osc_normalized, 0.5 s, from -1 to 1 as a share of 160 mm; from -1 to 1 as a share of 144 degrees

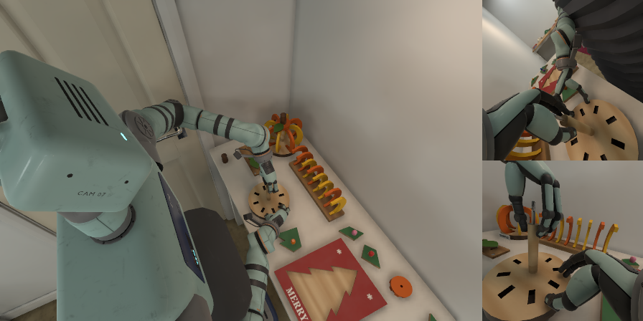R 336 138 34, 7 62 -78, 99 2 11, 42, tips 13 12 104, 18 66 105, 3 67 105. L 347 201 113, 0 1 -100, -7 100 1, 21, tips 13 -22 104, 20 -56 105, 5 -56 106. Base. Camera 132 -233 936, 17 57 -80, 91 -41 -10

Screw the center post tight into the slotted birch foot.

[-0.002, 0.001, 0.001, 0.000, 0.000, 0.000, -0.08, 0.000, 0.000, 0.000, 0.000, 0.000, 0.000, 0.000, 0.000, 0.000, -0.007, -0.006, -0.003, -0.002, 0.000, 0.429, 0.76, -0.001, -0.034, 0.000, -0.001, 0.027, 0.000, 0.000, 0.038, 0.000, 0.000, 0.000, 0.000]
